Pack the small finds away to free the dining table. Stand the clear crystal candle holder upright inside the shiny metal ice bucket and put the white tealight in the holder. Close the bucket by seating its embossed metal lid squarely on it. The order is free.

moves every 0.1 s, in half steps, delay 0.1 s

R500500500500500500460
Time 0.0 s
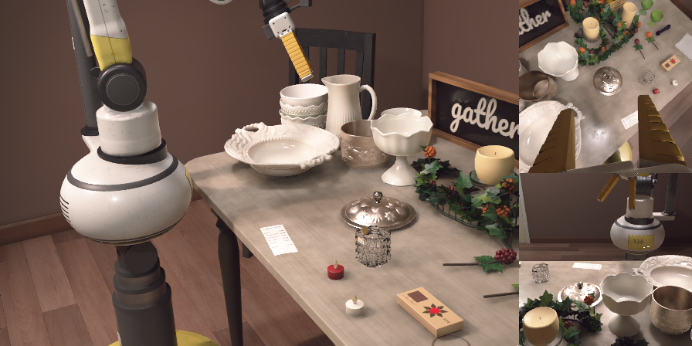C523 R522627707540590482495483402111e396529701

R500504494500502500460
R502508486499504497460
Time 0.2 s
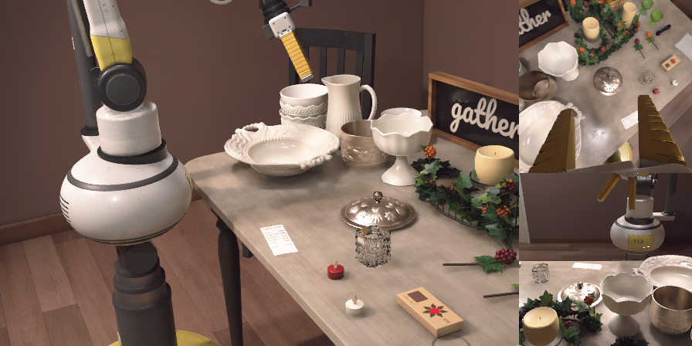C523 R522627706540590482495483402111e396529701

R503518467498508495500
R505528448497514492460
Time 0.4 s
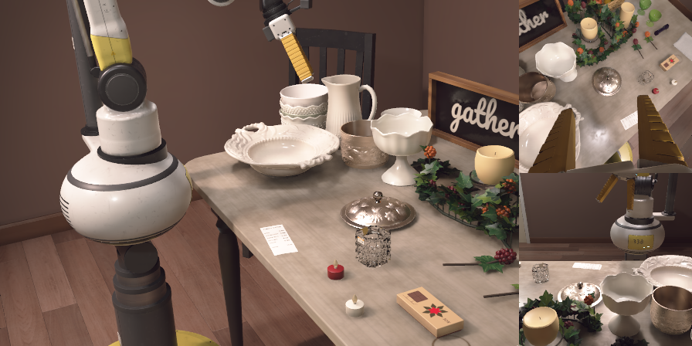C523 R523629703541589481492482402090e396529701

R507538427497520492465
R510546415496524490500
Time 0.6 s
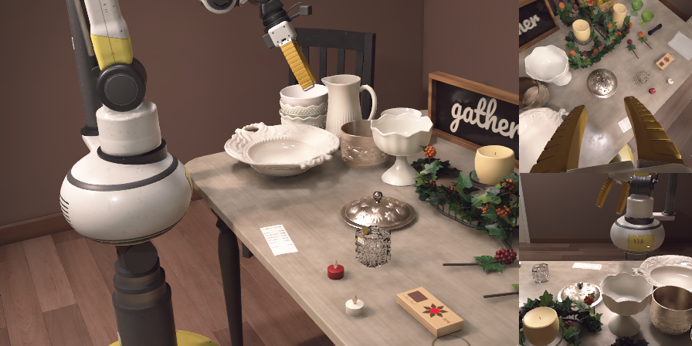C523 R523633696542588477485482403069e399529702

R509550406495526487500
R507550405495526487500
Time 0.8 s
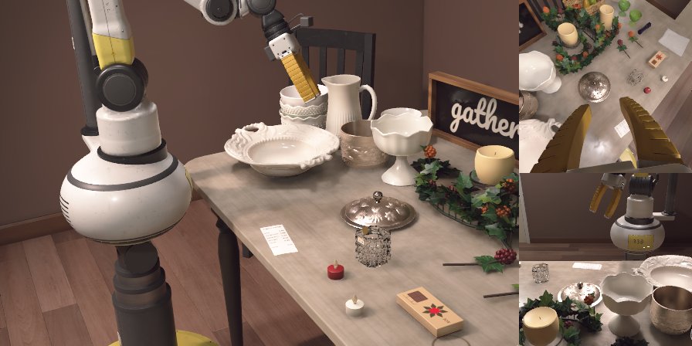C523 R525638686544585472475482405055e404529702

R507552405494526489500
R509552406494526489500
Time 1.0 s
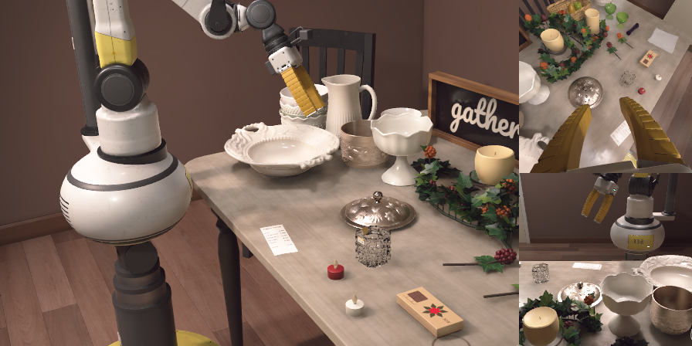C523 R525644676545583467466482408055e411529702

R509550406494528489500
R507550405494528489500
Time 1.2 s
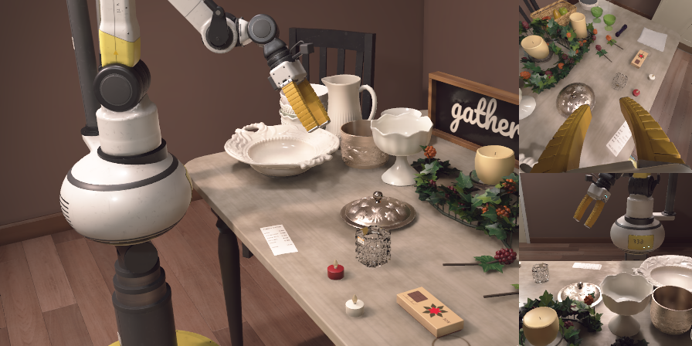C523 R526649665545580461456482412055e419529701

R507550405494526489500
R509550406494526489500
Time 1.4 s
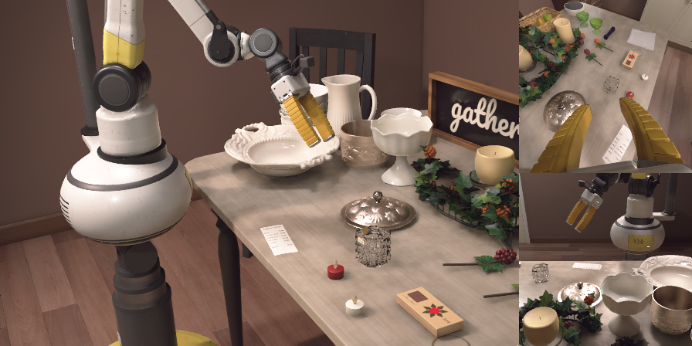C523 R527655655545578455447483417055e429531698

R510550404494528489500
R509552406496528490500
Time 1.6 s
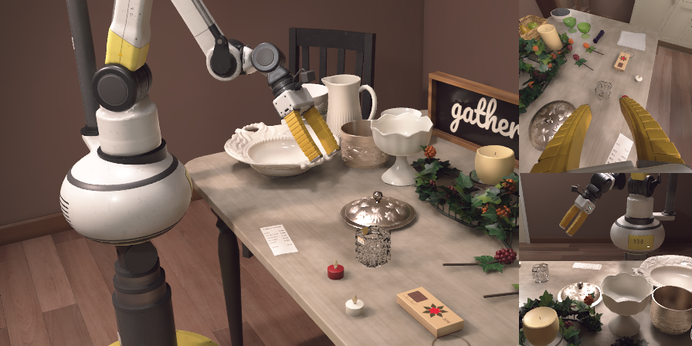C523 R528660645544575450439484423055e438534694

R508552404496528490500
R507552405494526489500
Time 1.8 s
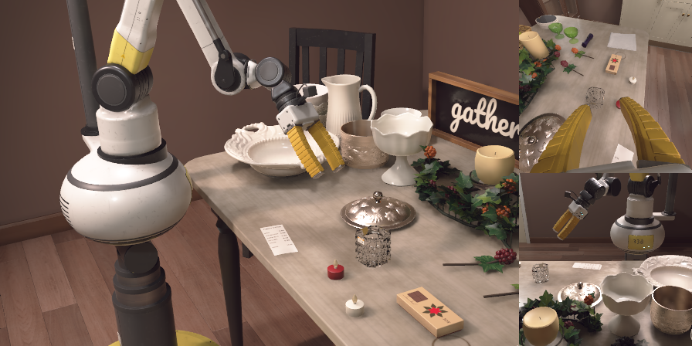C523 R529666635542572445431486429055e447539689

R509552406494526489500
R510552404495528487500
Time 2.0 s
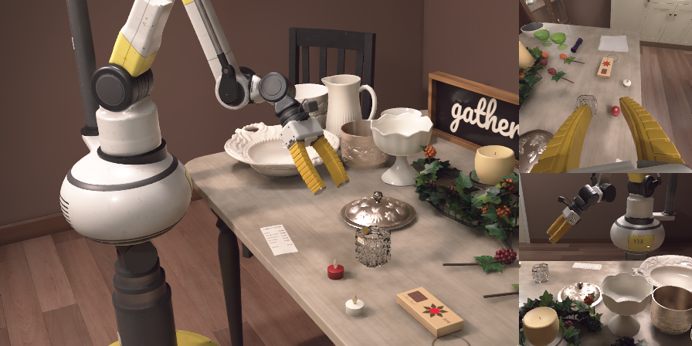C523 R530671625540569440424488436055e456544684

R508552404497528488500
R508552404496528490500
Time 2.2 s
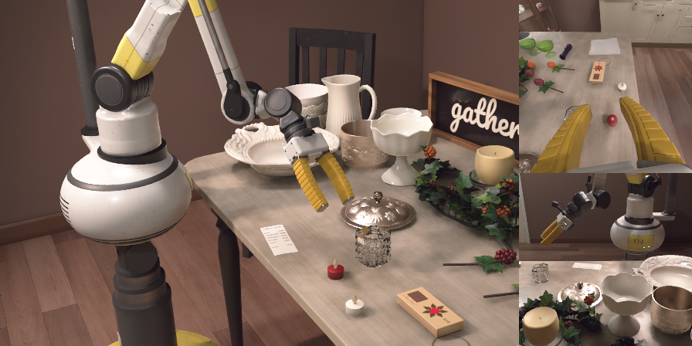C523 R531677615537566435417491444055e462551677

R509552406496526490500
R509554406494526489500
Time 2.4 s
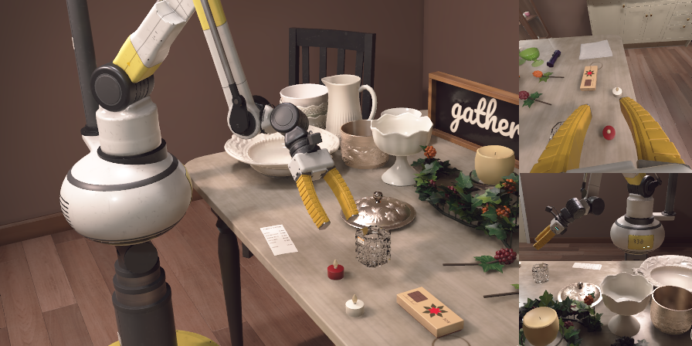C523 R532682605533564431412494452055e467557672

R507550412494526489500
R507542421496522490500
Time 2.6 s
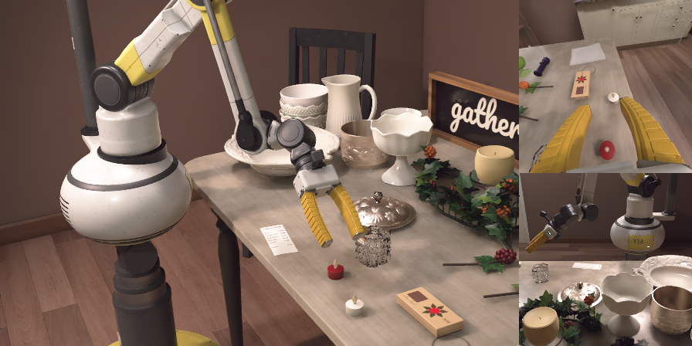C523 R533688595529561427408497461055e472565666

R507530442497516492500
R502520464498512495500
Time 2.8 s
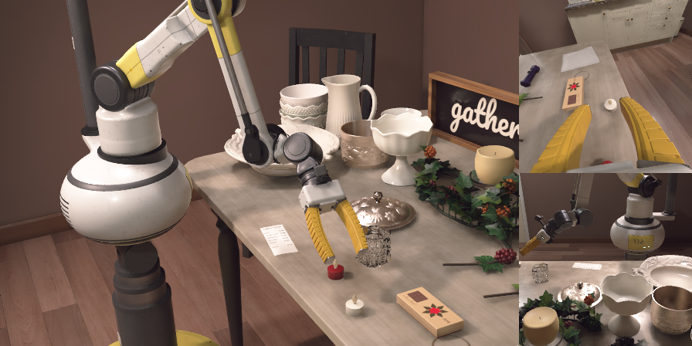C523 R533691588527560424406499466055e474570663

R501510483
R502504494
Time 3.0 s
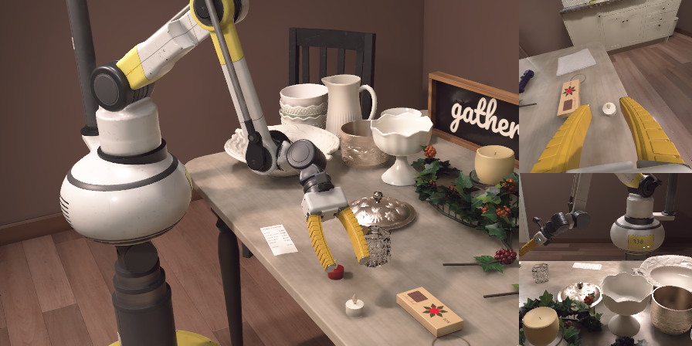C523 R533693586525559423405500469055e475571662

hold
hold
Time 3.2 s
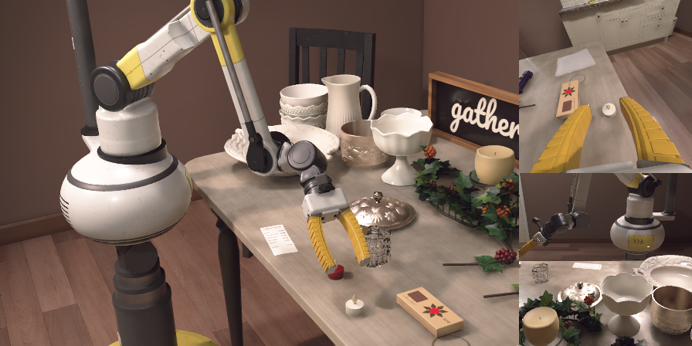C523 R533693586525559423405500469055e475572662

R500500500
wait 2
R501502498500500500472
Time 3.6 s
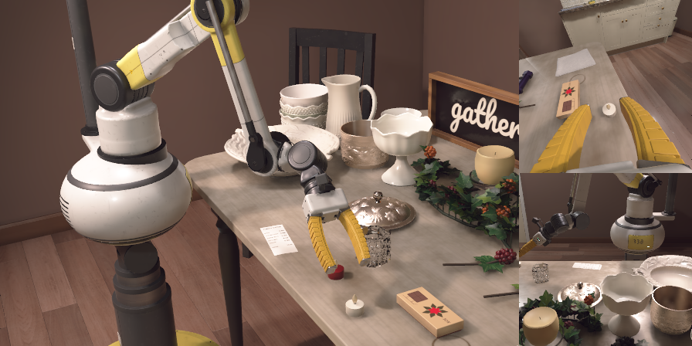C523 R533693586525559423405500469055e475572662

R500506494
R502514490
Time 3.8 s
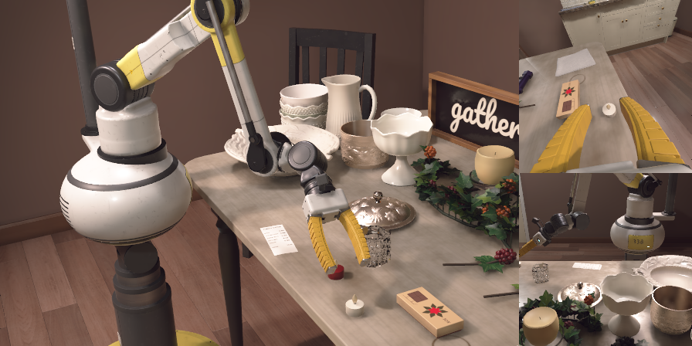C523 R534693586525559423405500469055e475572661

R503526482
R507536473
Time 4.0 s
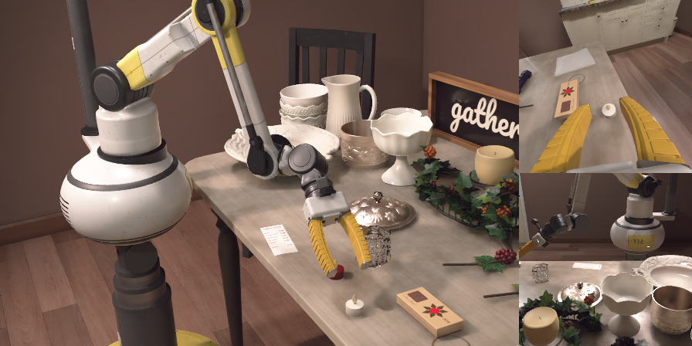C523 R534696584525559423405500469039e476575660

R508536471
R506530474
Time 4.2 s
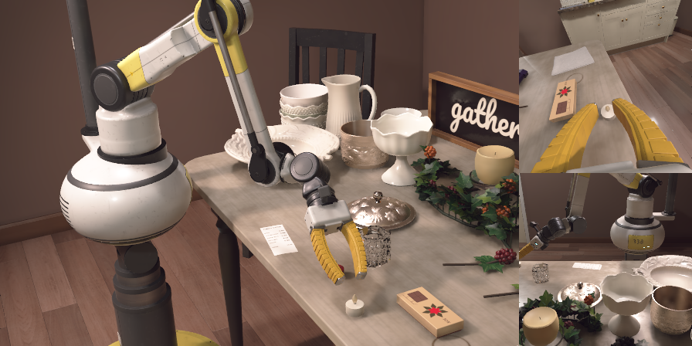C523 R535700581525559423405500469028e477579658

R505526478
R507524479
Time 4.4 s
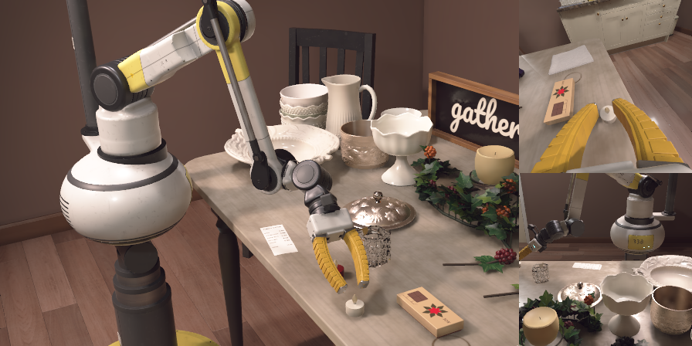C523 R535703578525559423405500469028e478582656

R506520481
R504514486
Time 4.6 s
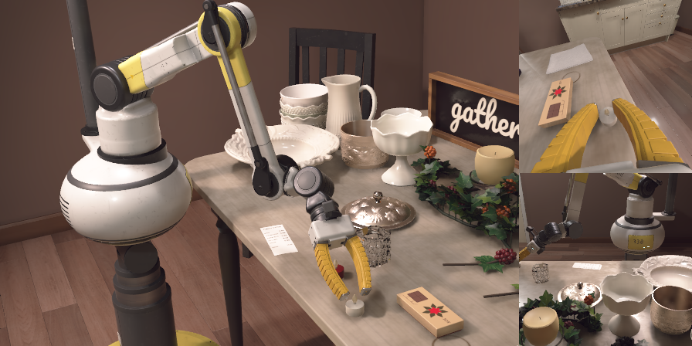C523 R536705576525559423405500469028e478584654

R503508493
hold
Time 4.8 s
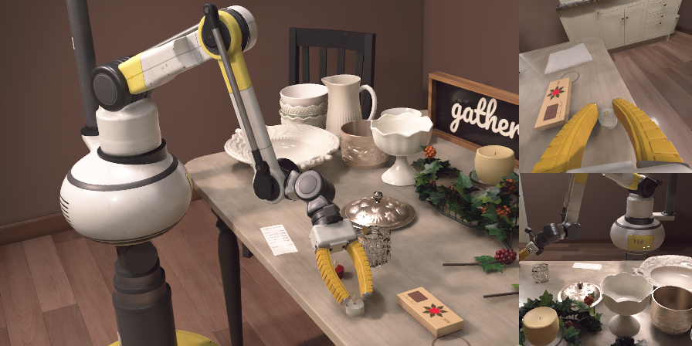C523 R536706575525559423405500469028e478585654

hold
R497500501500500500479
hold
